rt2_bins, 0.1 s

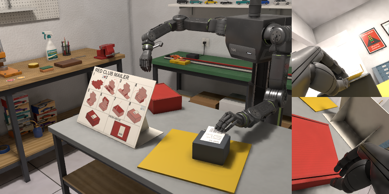R 537 -328 172, -8 9 -99, 76 66 0, 12, tips 13 27 105, 18 52 105, 3 52 105, -10 53 102, -23 54 92. L 603 364 92, 90 1 -43, -41 -28 -87, 0, tips 13 -31 104, 17 -41 105, 4 -45 104, -10 -47 102, -23 -44 92. Base. Camera 1342 1177 645, -43 -83 -36, -88 47 -4

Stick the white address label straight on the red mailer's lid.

0 128 128 128 128 128 128 216 128 128 128 128 128 128 128 128 128 128 128 128 128 128 128 128 128 140 128 128 128 255 128 128 128 128 129 127 128 128 128 128 128 128 128 128 128 128 128 128
